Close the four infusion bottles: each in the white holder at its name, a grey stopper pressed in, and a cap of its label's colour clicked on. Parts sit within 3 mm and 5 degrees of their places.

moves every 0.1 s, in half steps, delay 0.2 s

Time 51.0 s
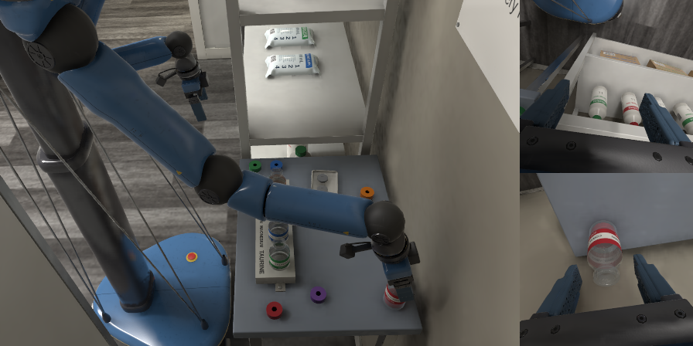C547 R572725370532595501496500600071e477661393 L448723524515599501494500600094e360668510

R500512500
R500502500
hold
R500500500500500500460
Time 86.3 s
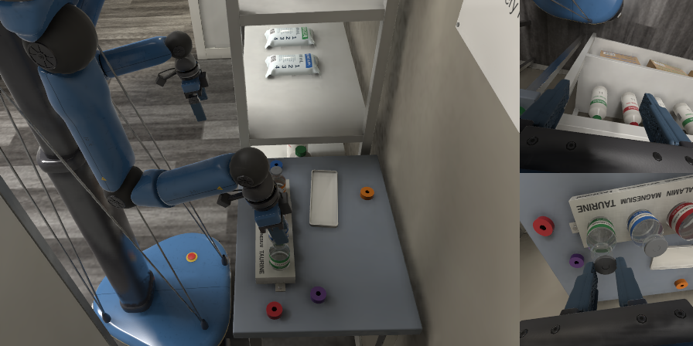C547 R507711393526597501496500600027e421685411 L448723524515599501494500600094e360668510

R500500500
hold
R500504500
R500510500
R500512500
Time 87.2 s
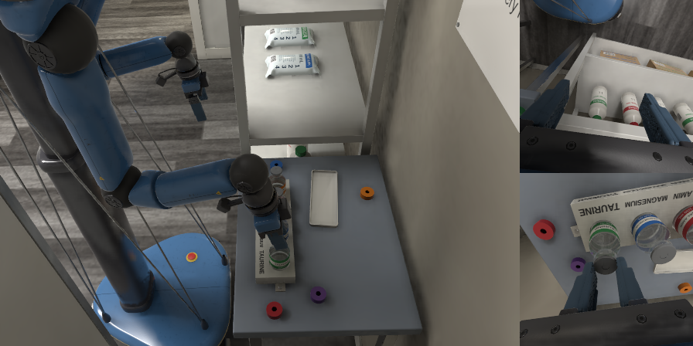C547 R507714393526597501496500600028e419685411 L448723524515599501494500600094e360668510

R498520500
R500526500
R500530500501500504500
R500532500
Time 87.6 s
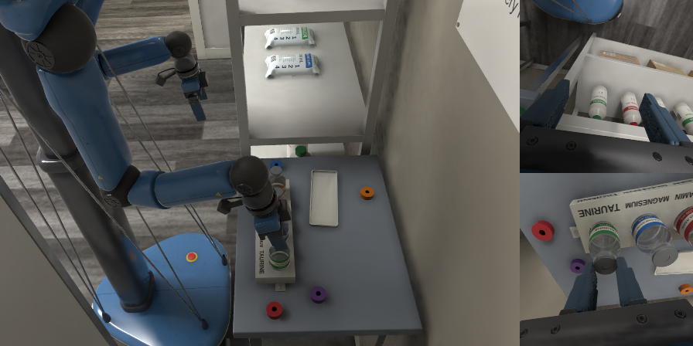C547 R507715393526597500496501600028e419685411 L447723525515599501495500600094e360668510

hold
R500520500
R498508500502500502500
R498500500
R498494500
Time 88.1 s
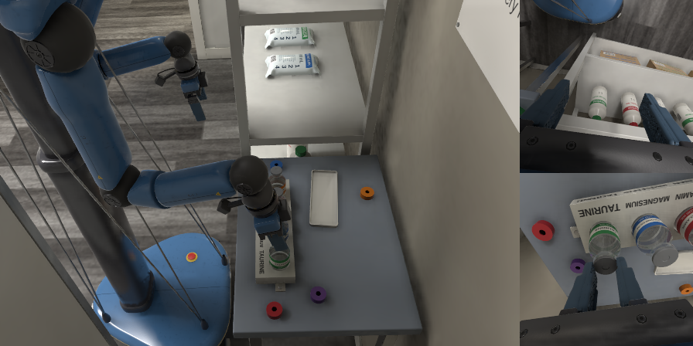C547 R507715393526597500496501600028e420685411 L447723525515599501494500600094e360668510

R498492500
hold
hold
hold
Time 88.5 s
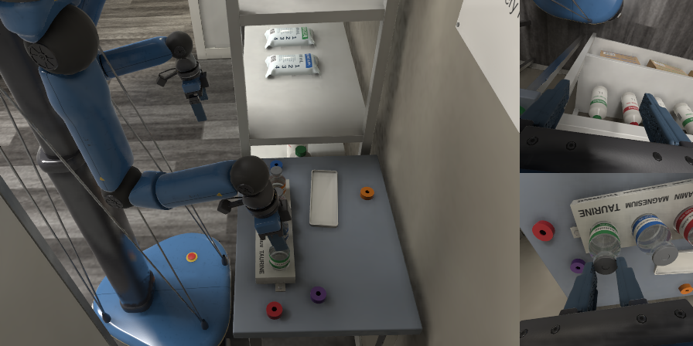C547 R507714392525597501496500600028e420685411 L448723524515599501494500600094e360668510

hold
R500504502
R500506502500500500513
hold
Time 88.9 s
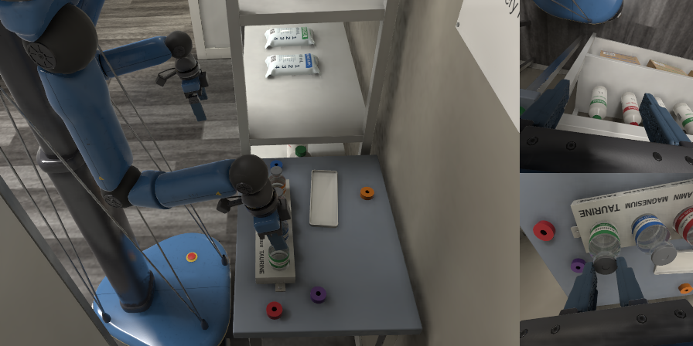C547 R507714392525597501496500600028e420685411 L448723524515599501494500600094e360668510

hold
R500500500
hold
hold
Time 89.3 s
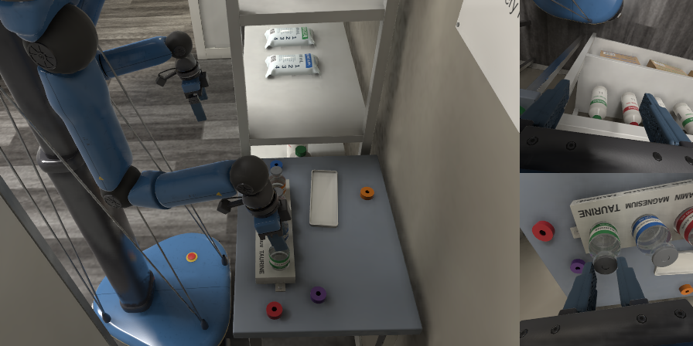C547 R507715393525597500496501600041e419685411 L448723524515599501494500600094e360668510

R500496498
R497478496500502500500
R497460490
R496462472500506500503
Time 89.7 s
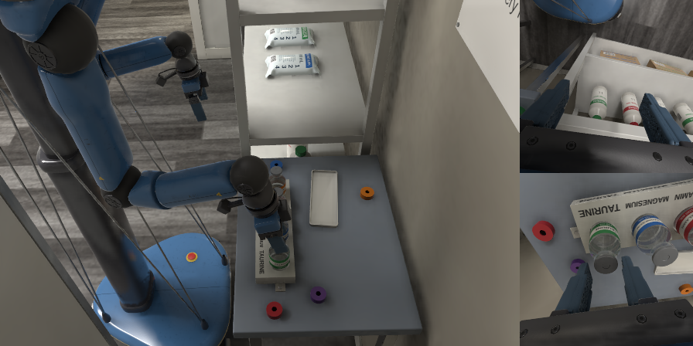C547 R507714392525597501496500600041e419685411 L448723524515599501494500600094e360668510

R493480455500510500506
R488508433500514500500
R485534417500516500508
R487558417500516500500
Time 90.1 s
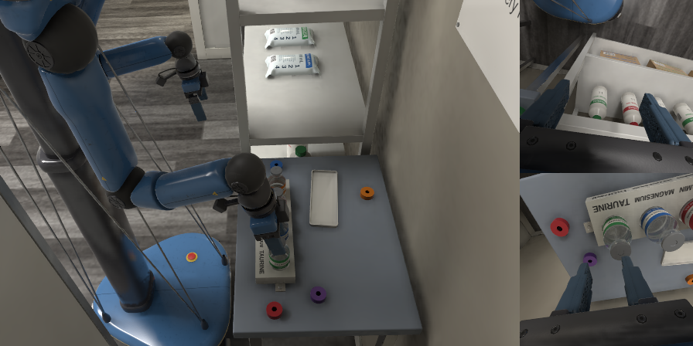C547 R505709383525597499503500600041e422685410 L448723524515599501495500600094e360668510

R491574427500514500500
R494582444498512500500
R496580460498508500500
R497566478
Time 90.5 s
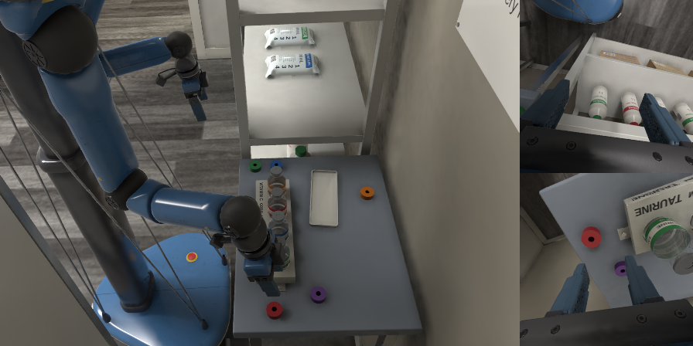C547 R503721368525597497513499599049e422685409 L448723524515599501495500600094e360668509

R499546492500502498500
R500524498
hold
R500500500498500500500
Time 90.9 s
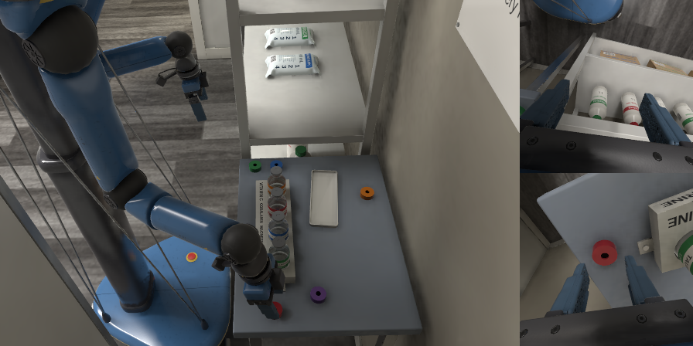C547 R503734364526597496516499599049e421685409 L448723524515599501494500600094e360668510

hold
hold
R500516502
R500530500
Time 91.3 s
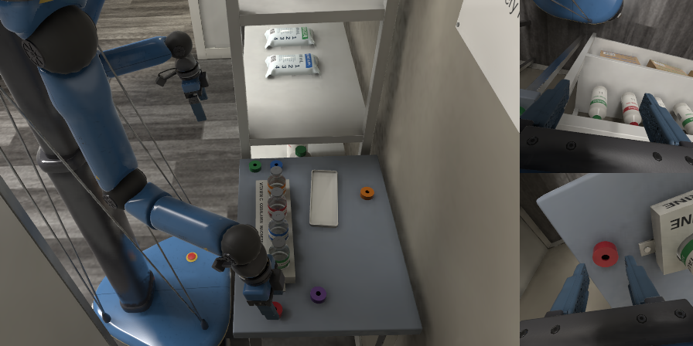C547 R503734364526597496516500599049e421685409 L448723524515599501494500600094e360668510

R500530500
R500522500
R500512500
hold
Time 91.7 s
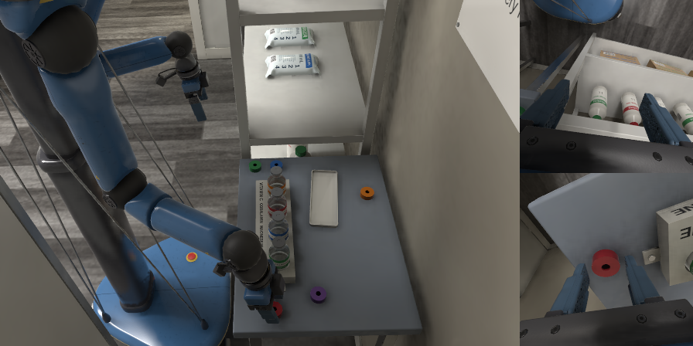C547 R503740364526597496516500599049e421685410 L448723524515599501494500600094e360668510

hold
R500498500500500500460
R500500500500500500460
R500500500500500500460
hold
R500498500500500500463
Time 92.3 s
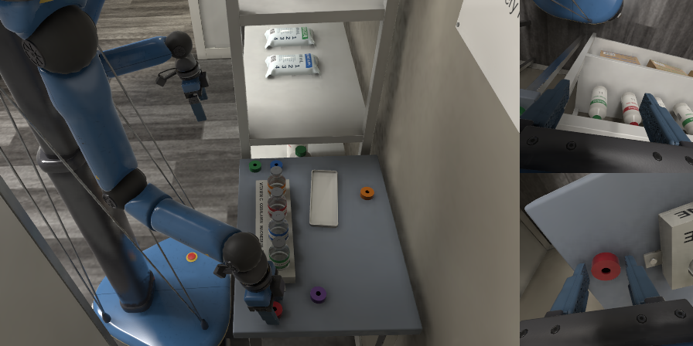C547 R503741364525597496516500599037e421685410 L448723524515599501494500600094e360668510

hold
R500496500
R500474500
R500448500
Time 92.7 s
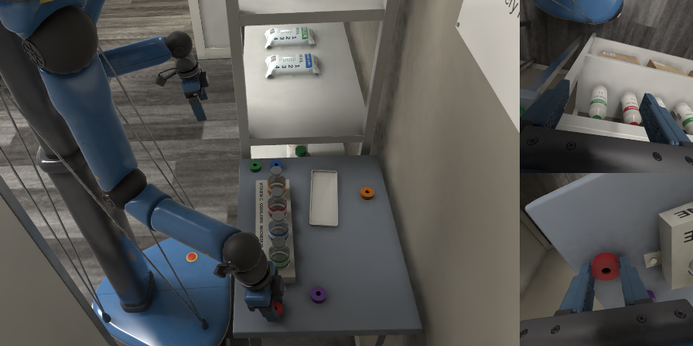C547 R503741364525597496516500599036e421685410 L448723524515599501494500600094e360668510

R501422506
R500406516
R501404534
R504414552502498500500
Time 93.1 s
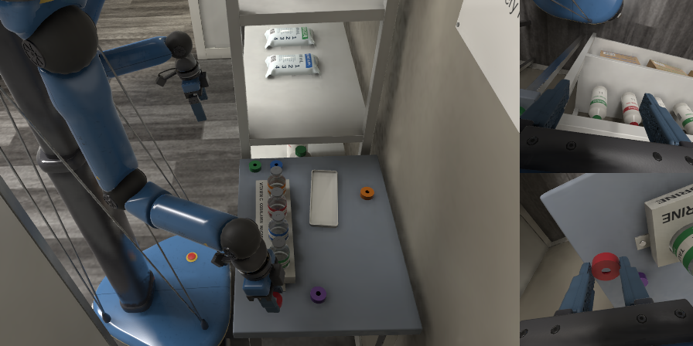C547 R503725365526597495516501599036e422685409 L448723524515599501494500600094e360668510

R505432574502496500500
R508450592500496502500
R507470602500494502500
R506484608
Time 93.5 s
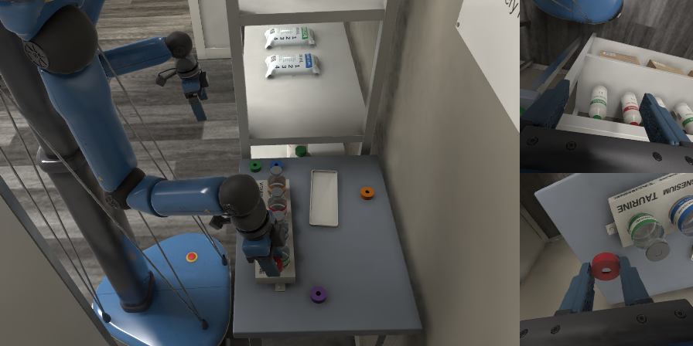C547 R504709380526597496514501599036e421685410 L448723524515599501494500600094e360668510

R506490608502496500500
R506494608502494500500
R504500609502494500500
R504504609502494500500
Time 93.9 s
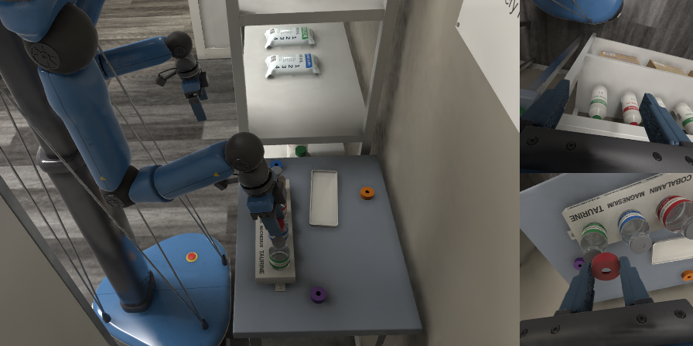C547 R505706404526597497510501599036e419685411 L448723524515599501494500600094e360668510

R503510601
R501516589500496500500
R501520562
R501522536502498500500
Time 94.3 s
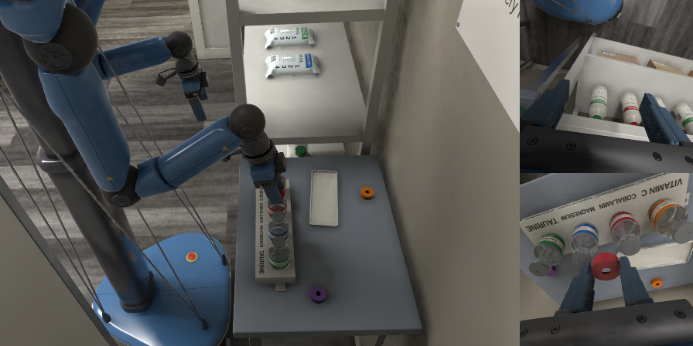C547 R506708425526597497507501600036e420685411 L448723524515599501494500600094e360668510

R500514516
hold
hold
R500500500
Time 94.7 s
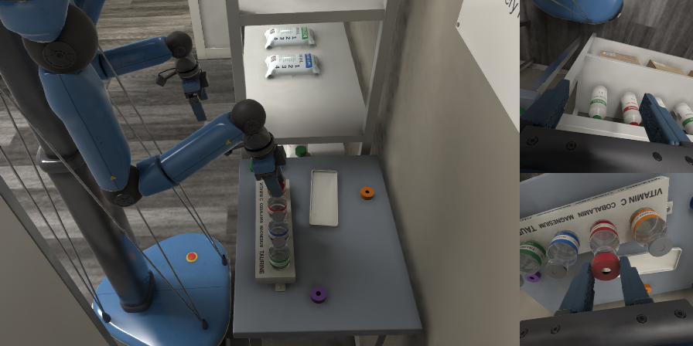C547 R506711430526597498506500600036e420685411 L448723524515599501495500600094e360668510

R500502500
R500506500
R500508500
R500510500
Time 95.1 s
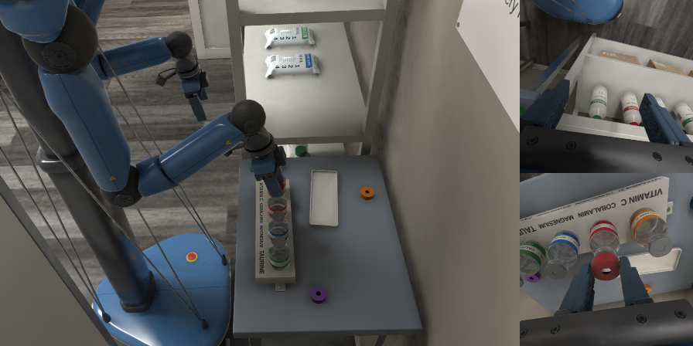C547 R506712430526597498506500600036e419685411 L448723524515599501494500600094e360668510

R500510500
R500508500
R500506500
hold
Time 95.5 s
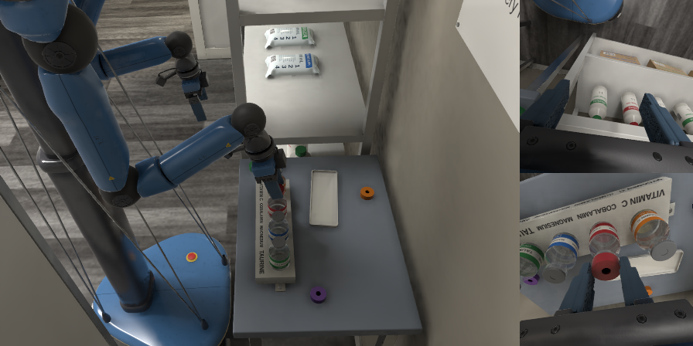C547 R506714430526597498506500600036e419685411 L448723524515599501494500600094e360668510

hold
hold
R500506500
R500512500
R500516500500500502500
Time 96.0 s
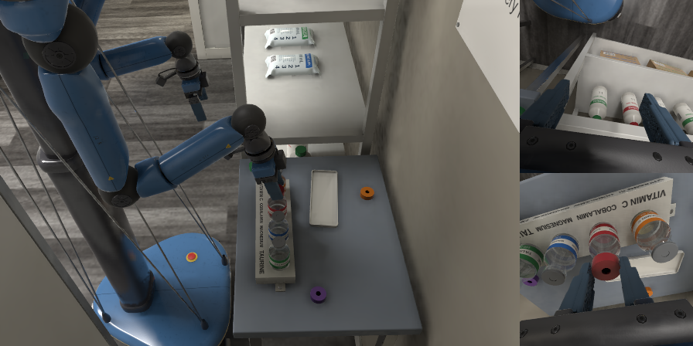C547 R506715430526597498506500600036e418685411 L448723524515599501494500600094e360668510

R500520500
R500526498501500504500
R500530498
R502530500
